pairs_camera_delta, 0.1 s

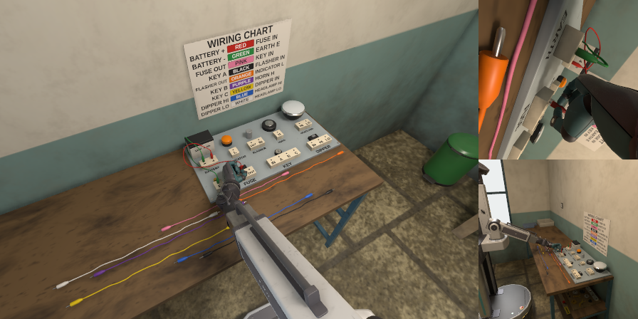R 13 38 994, 66 -35 66, -74 -45 50, 0, tips 17 38 104, 19 56 103, 7 33 70, -8 29 64, -17 30 57. Base. Camera 841, -3 -65 -76

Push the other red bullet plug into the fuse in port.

position x=+0 y=+1 z=+3 grip=+1 thumb thumb_x=+4 thumb_y=+14 thumb_z=-10 index index_x=+2 index_y=-11 index_z=-7 middle middle_x=+0 middle_y=+0 middle_z=+0 ring ring_x=-1 ring_y=+1 ring_z=+0 little little_x=+1 little_y=+0 little_z=+0 | base forward=+0 left=+0 turn_left=+0.0
